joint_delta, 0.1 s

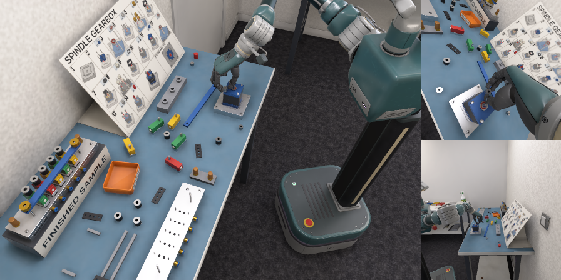R joints 125 52 -119 122 -107 64 -109, 514 -138 109, -2 0 -100, 100 4 -2, 14, tips 15 32 124, 23 62 125, 6 61 125, -10 40 65, -21 39 59. Torso joints 602. Base. Camera 713 699 915, -11 -60 -79, -99 17 0

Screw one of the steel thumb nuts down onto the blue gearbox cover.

R480554507466606377182495t500502501i500498500m500495500r500499501l500500501 B500500500
